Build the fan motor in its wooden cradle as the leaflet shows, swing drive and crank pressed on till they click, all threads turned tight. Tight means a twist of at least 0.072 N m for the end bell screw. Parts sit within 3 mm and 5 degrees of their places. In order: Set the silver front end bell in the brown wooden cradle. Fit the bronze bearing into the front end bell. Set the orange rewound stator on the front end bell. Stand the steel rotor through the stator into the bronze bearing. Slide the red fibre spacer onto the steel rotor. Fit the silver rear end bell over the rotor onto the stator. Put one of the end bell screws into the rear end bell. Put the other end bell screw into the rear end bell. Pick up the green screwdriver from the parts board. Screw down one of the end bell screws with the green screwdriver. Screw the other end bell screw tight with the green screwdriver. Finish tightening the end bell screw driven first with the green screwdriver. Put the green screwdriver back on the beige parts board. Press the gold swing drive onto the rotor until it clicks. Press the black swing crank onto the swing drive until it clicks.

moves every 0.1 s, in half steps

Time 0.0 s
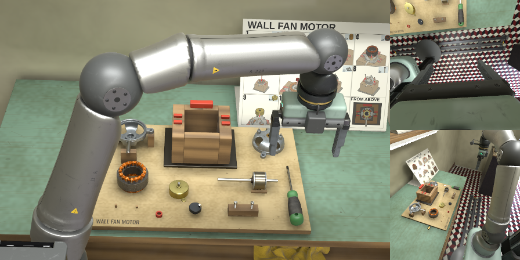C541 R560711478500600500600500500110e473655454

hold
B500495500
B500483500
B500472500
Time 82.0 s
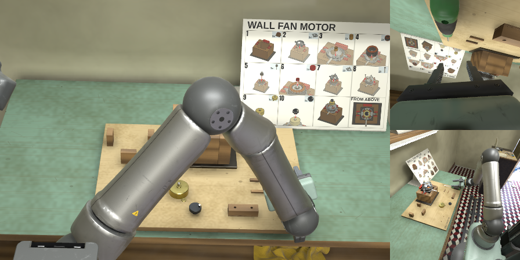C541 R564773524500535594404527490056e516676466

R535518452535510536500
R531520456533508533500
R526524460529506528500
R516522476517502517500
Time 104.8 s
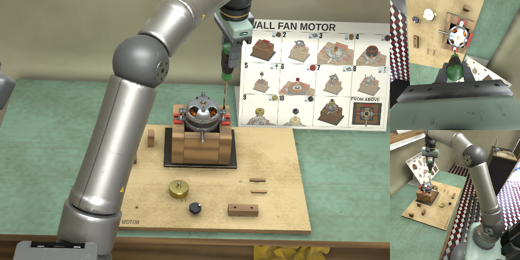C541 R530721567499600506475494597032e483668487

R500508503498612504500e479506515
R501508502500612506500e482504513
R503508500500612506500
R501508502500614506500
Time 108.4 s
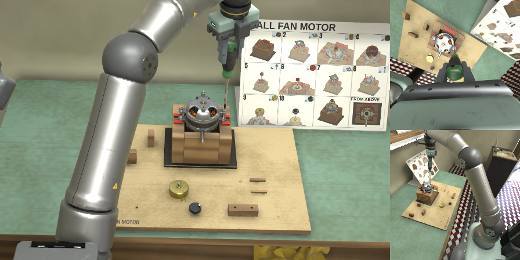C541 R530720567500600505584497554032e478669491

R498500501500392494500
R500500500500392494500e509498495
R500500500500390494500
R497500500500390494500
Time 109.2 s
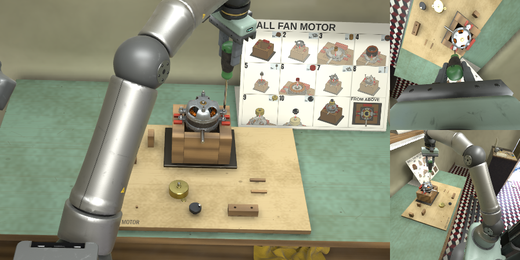C541 R529720567500600505439496579032e483668487

R500512500
R500512500500502500500
R500506500500510500500
hold
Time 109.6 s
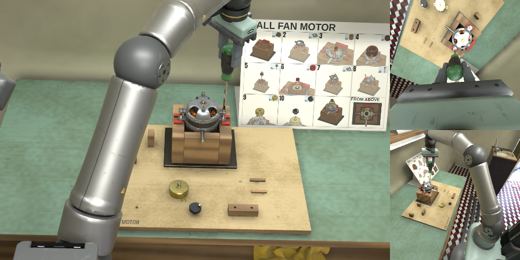C541 R529721567500600506435496576032e483668486

hold
hold
R501508502500548503500
R501508502500596506500
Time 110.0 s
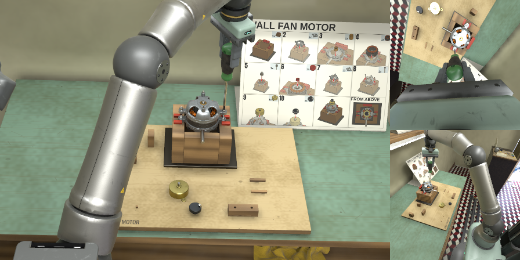C541 R529721567500600506455495589032e483668487

R501508502500612506500
R500508503500612506500e480504517
R501508502500612506500
R500508503498612507500
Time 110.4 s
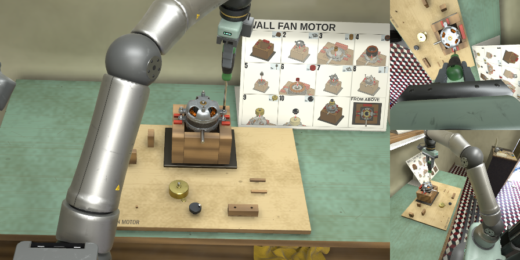C541 R529721567500600506537495593032e479669489

R501508502500612506500
R501508502500612506500
R501508502500614506500
R501508502498614507500
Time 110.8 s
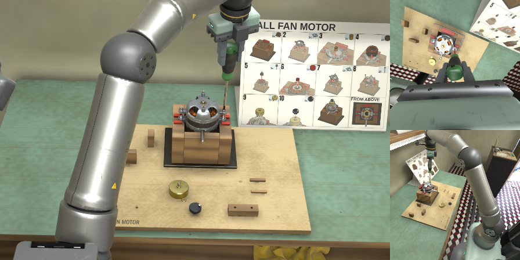C541 R530721567499600506590498543032e477669491

R501508502500612506500
R500508500498612504500
R501508502498612504500e479508518
R501508502500612506500
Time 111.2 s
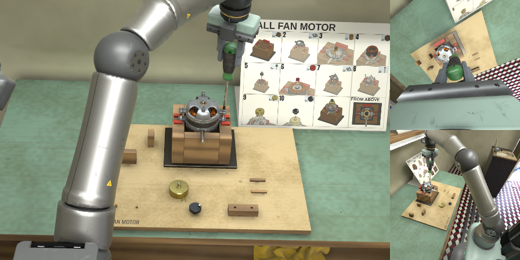C541 R530721567499600505588503452032e474671494

R501508502500612506500
R500508500500614506500
R500508500498614504500
R500508500498612504500
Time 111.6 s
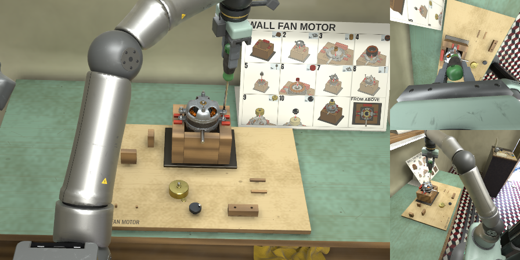C541 R530721567500600506522506403032e470672496

R501508502498612507500
R500508500500614506500e481514521
R498508501498614504500
R498508501498604504500
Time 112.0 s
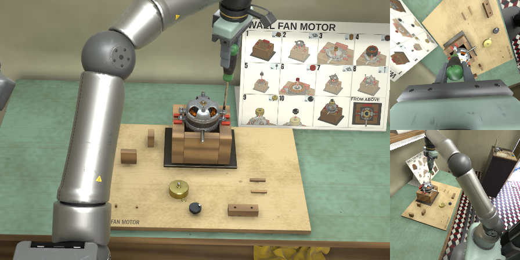C541 R529721567500600506442504419032e467674500

R501508502498564504500
R501508502498524501500
hold
hold
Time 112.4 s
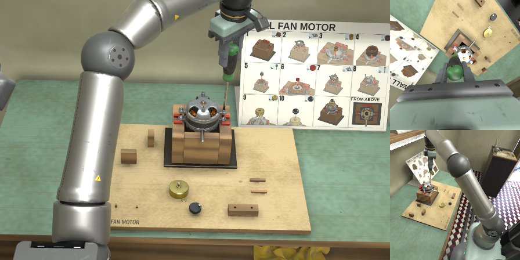C541 R530721567499600505427503431032e467675501

R500506500499494498500
R500502500499488498500
R500496500499490498500
R500488500500488500500
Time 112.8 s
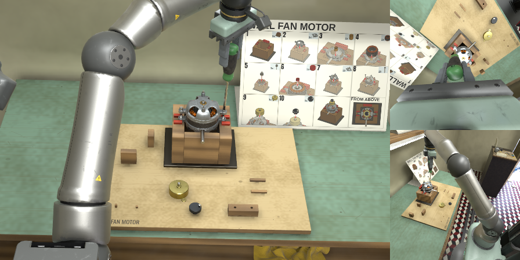C541 R530721567499600505432503427032e467675500

R500484500500454497500
R499484498500416494500
R493484488500414494500
R485484476500426497500
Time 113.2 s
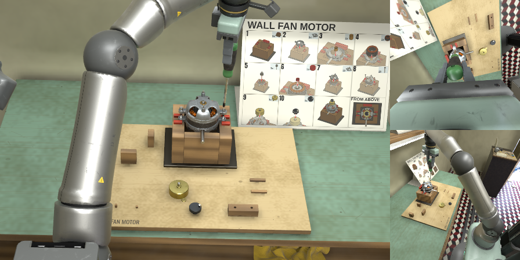C541 R529718566500600505475505403032e468672497

R480488473500428497500
R478494471499424496500e482470466
R478496471499424496500e482472466
R478498474500424497500
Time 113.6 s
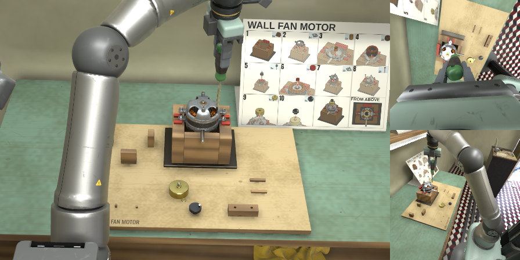C541 R524716559500600505539505408032e465666489

R478498477500422497500
R478498480499422496500
R479498484499424496500
R480498488502424496500
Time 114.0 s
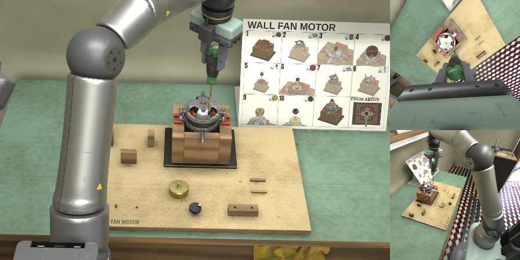C541 R519716555500600505584503446032e464661481

R478498492500422497500
R477498498500422497500
R480500504499424496500
R478496505500424494500
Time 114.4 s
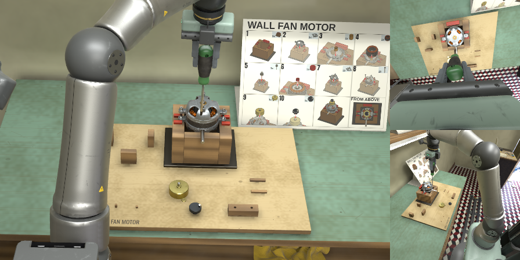C541 R514716555500600505600500502032e464658477

R478496511502422496500
R479498515500422497500
R480500520500424497500
R477498522500424497500
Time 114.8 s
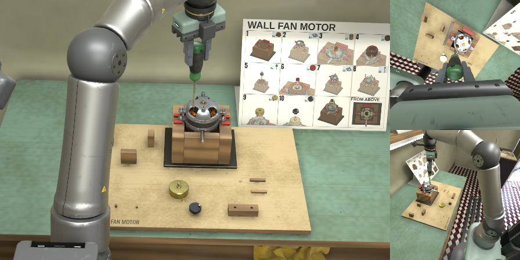C541 R509715558499600505581497558032e465658476

R477498525500422494500
R479500528500424494500e499510517
R480500530500426497500e498510520
R481502527500432497500e504510517
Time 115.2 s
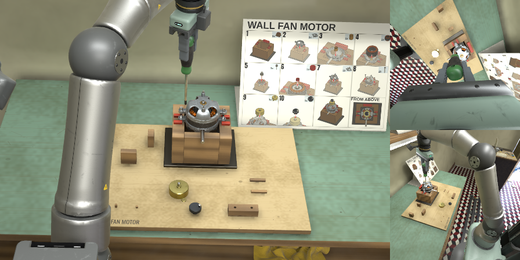C541 R504715565500600505536496593032e465660480

R485506520500450497500e505506512
R490510513502468499500
R495512509502480499500
R498510504500490500500
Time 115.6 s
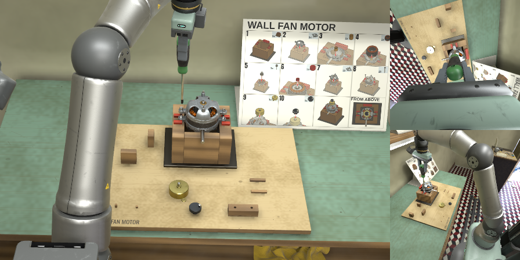C541 R503717567500600505515495599032e466661482

hold
hold
hold
R500506500
R500512500
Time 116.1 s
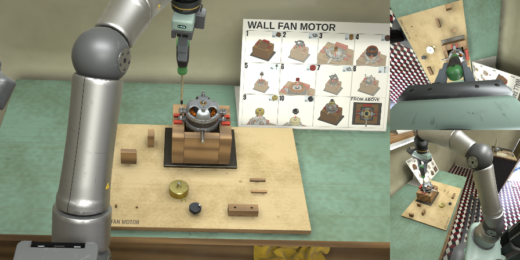C541 R503718567500600505513495599032e466661482

R499514498
R499514498
R498510501500504500500
R498506501500510500500
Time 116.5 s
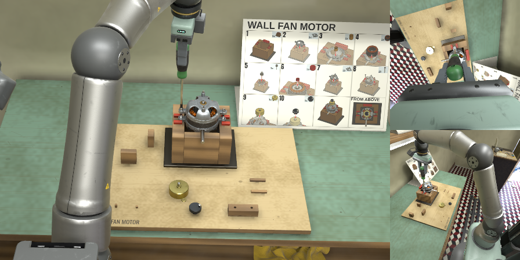C541 R502721567500600505514495599032e466661482

hold
hold
R501506502500548503500
R502506499500594506500
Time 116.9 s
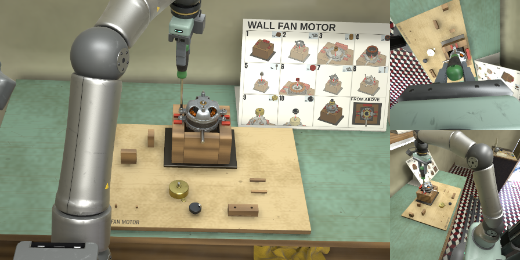C541 R502721567500600505523495597032e465661482

R502506499500608506500
R500506500500608506500
R501506502498610507500
R500506500498610507500e479506512
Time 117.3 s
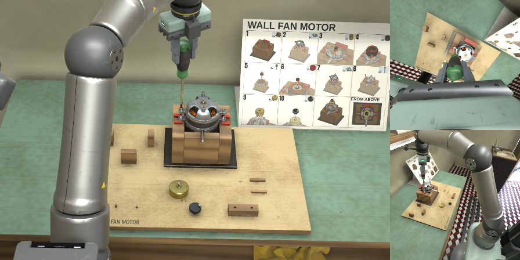C541 R503721567500600505591498541032e463662483

R500506500500610506500
R500506500498610504500
R500506500498610507500
R500506500500610506500
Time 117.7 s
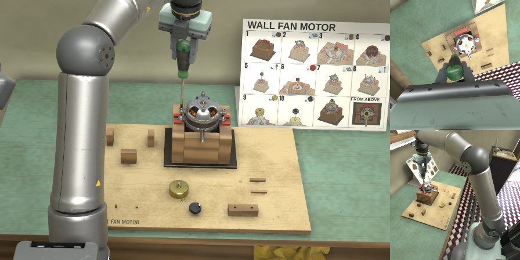C541 R503721567500600505595502470032e459663485

R500506500498610504500
R500506500500610506500
R500506500500610506500e478510514
R500506500500608506500
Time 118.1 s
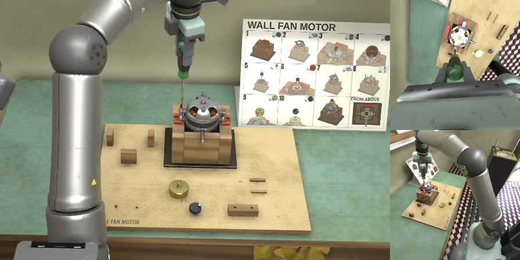C541 R503721567500600506532506405032e455664487

R500506500500610506500
R500506500500610506500
R498506501498610507500
R498506501498600504500e476516521
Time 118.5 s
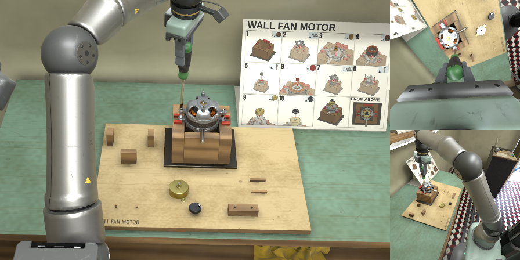C541 R503721567500600506461505408032e451666490

R500498500498556501500
R500490500500502500500
R502490499500448497500
R500494500499408496500
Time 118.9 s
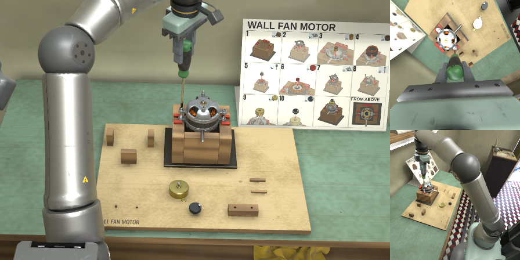C541 R503720567500600505440504420032e450667491

R498498501500394494500
R500500500500392494500
R502498499500390494500
R501500502499390496500
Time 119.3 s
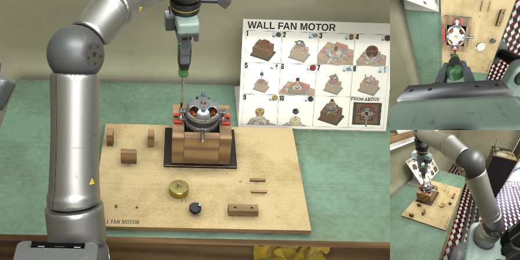C541 R503719567500600505527505404032e455664487

R500498500500392494500e515494493
R500498500500392494500
R500500500500390494500
R501500502500390494500
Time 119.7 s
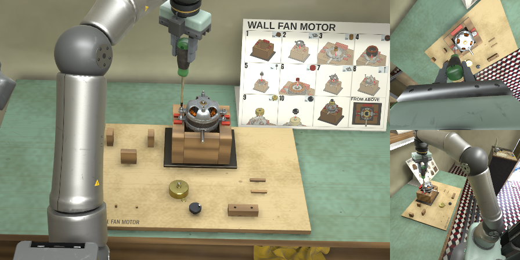C541 R503719567500600505589502455032e458663485

R500500500500390494500
R498500501500390494500
R500500500500390494500
R500498500500390494500
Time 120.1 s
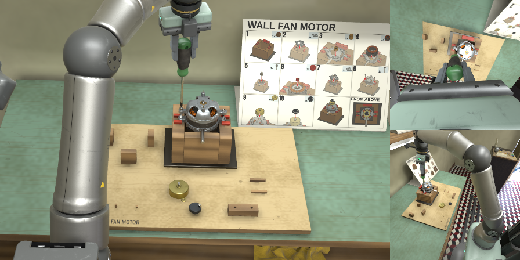C541 R503719567500600505596499527032e462662483

R500500500500392494500e509498495
R500500500500392494500
R497500500500390494500
R500500500500390494500
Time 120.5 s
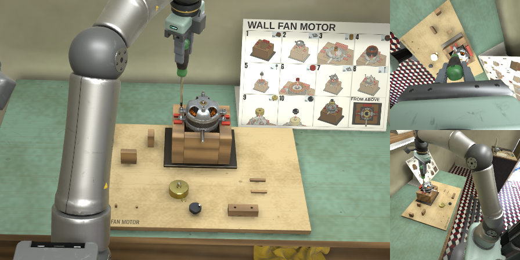C541 R502719567500600505534495594032e465661482

R500500500500390494500
R500500500500390494500
R499498498500390494500
R500500500500398494500
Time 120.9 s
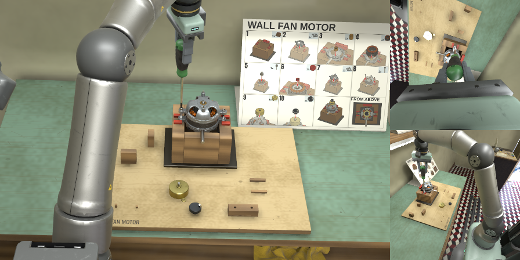C541 R502719567500600505452496588032e468661480

R500506500500436497500
R500512500
R500510500500504500500
R500506500500510500500
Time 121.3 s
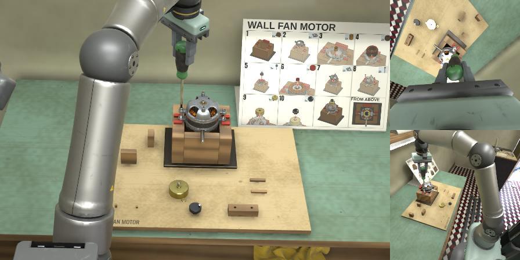C541 R502721567500600505431496572032e469661480

R500506500500508500500
hold
hold
R500506500500548503500
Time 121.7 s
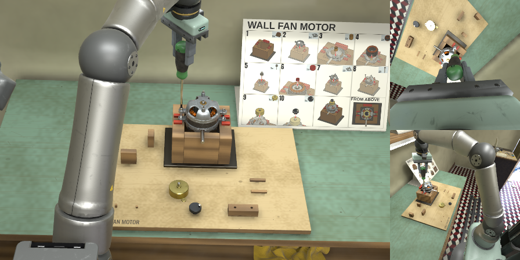C541 R502721567500600505433496574032e469661480

R501506502500594506500e484502509
R501506502500610506500
R500506500500612506500
R500506500500612506500
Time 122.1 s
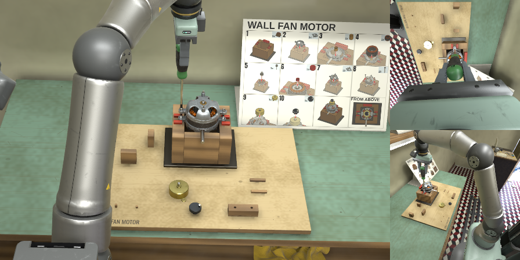C541 R502721567500600506503494600032e466661481

R501506502498614507500
R501506502498614507500
R500506500500612506500
R498506501498612504500
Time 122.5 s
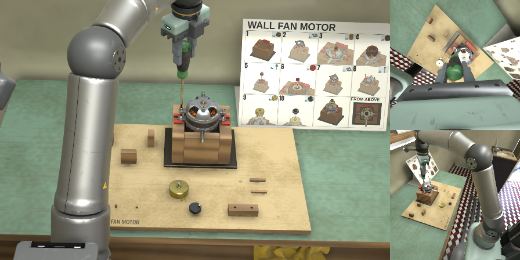C541 R503721567499600506577497563032e464661482

R501506502497612505500e478506514
R500506500500612506500
R500506500500612506500
R500506500500614506500
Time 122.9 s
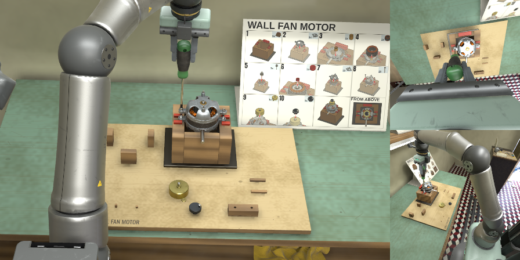C541 R503721567500600506599501485032e460662484

R500506500498614507500
R500506500500612506500
R500506500500612506500e476512515
R500506500498612507500
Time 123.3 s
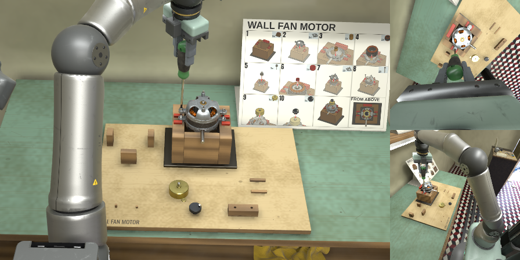C541 R503721567499600506553505416032e456664487

R498506501497612505500
R498506501498612504500
R500506500498612504500
R500506500500614506500
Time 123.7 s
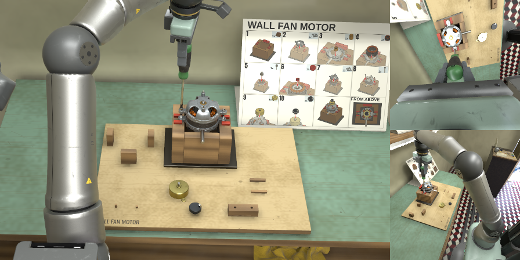C541 R503721567500600505472505404032e452666490

R500506500500604506500
R500498500498558501500
R500490500499502498500
R500488500500448497500e506496498
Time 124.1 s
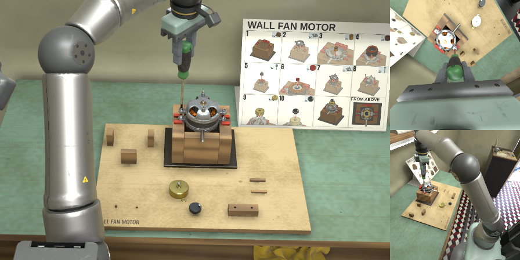C541 R503720567500600505435504424032e450667491

R500494500500410497500
R500500500500394494500
R502500499500390494500
R500498500500390494500
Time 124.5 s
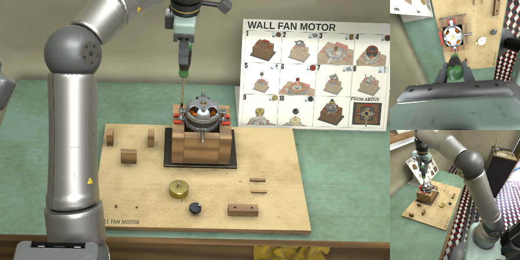C541 R503719567500600505506505400032e453665488

R501500502500392494500
R500498500500392494500
R500500500500390494500
R498500501500390494500e512496493
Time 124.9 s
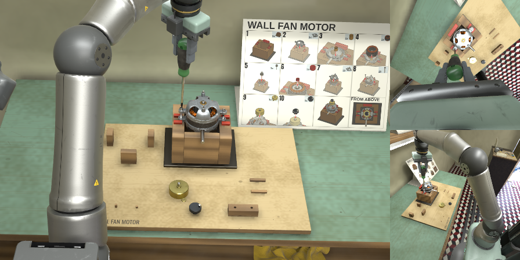C541 R503720567500600505578503438032e458663486

R500500500500390494500
R500500500500390494500
R500500500500390494500
R498500501500390494500
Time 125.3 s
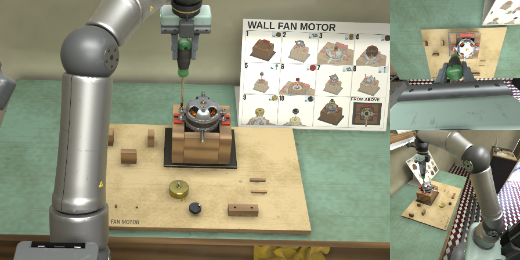C541 R503720567500600505600500507032e461662484

R500498500500390494500
R502498499500392494500
R500500500500392494500
R498500501500390494500
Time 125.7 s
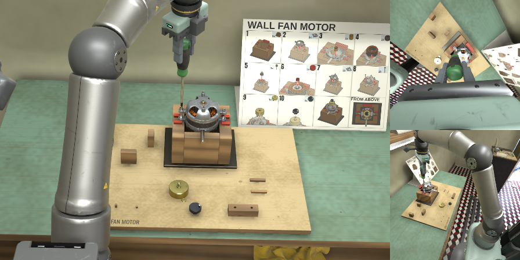C541 R503719567500600505553496585032e465661482

R500500500500390494500e507498496
R500500500500390494500
R497500500500390494500
R500500500500390494500
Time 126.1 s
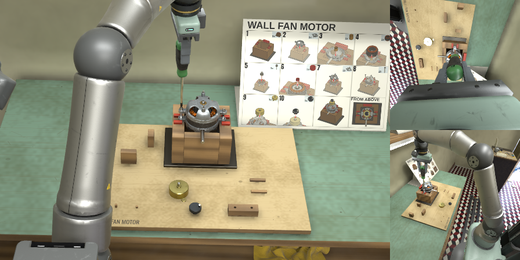C541 R502720567500600505472495596032e467661481

R500500500502398496500
R500506500500438497500
R499510498
R500510500500502500500
